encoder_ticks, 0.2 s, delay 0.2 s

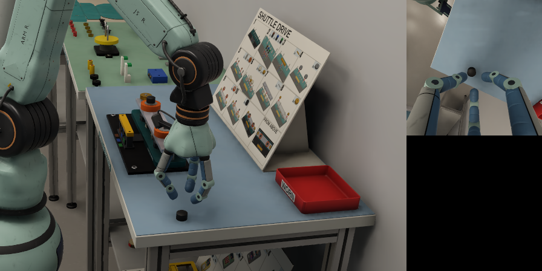R joints 43 -3 121 11 55 -48, 256 -229 58, 0 2 -100, 100 -1 0, 32, tips 0 -24 147, 21 12 147, -21 12 146. Torso joints 147. Base. Camera -56 -1230 639, 29 87 -40, 96 -29 8
2540,2011,3421,2168,2677,1497,32,0,-24,147,21,12,147,-21,12,146,147,0,0,2048

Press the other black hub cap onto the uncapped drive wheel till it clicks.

2539,2021,3433,2165,2652,1496,32,0,-24,147,20,12,147,-21,12,146,147,0,0,2048
